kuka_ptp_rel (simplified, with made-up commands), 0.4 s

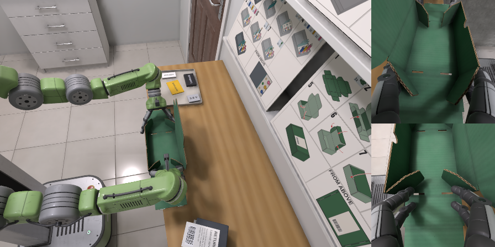R joints 3 19 45 36 75 -123 47, 614 -90 28, 1 54 -84, 100 -3 0, 74, tips 18 -45 146, 18 44 147, -18 46 147, -18 -46 147. L joints 13 26 34 33 89 -125 38, 616 141 25, 2 -71 -71, -100 -2 -1, 126, tips 19 83 143, 18 -82 144, -18 -67 146, -18 63 146. Torso joints 599. Base. Camera 585 -442 862, 15 57 -81, 98 -20 4

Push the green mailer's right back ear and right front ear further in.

R: GRIP(76.7)
R: SET_index({index_x 0.0, index_y 1.5, index_z -0.1})
L: GRIP(125.4)
L: SET_thumb({thumb_x 0.2, thumb_y -5.2, thumb_z 2.6})
L: SET_middle({middle_x 0.0, middle_y -1.0, middle_z -0.1})
